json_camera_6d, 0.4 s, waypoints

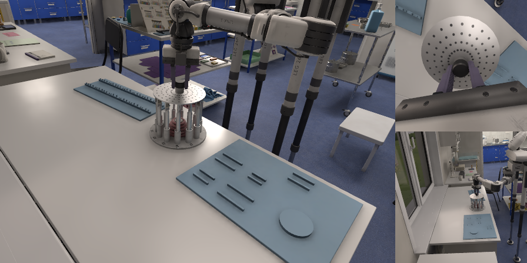R -58 -154 867, -7 85 52, 100 4 7, 31. Base. Camera 529, 7 -84 -53
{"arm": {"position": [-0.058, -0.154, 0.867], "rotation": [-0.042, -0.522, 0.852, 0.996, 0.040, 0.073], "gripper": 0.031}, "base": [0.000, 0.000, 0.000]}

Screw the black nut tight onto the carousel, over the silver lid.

{"arm": {"position": [-0.060, -0.155, 0.869], "rotation": [0.762, -0.291, 0.579, 0.644, 0.438, -0.628], "gripper": 0.000}, "base": [0.000, 0.000, 0.000]}
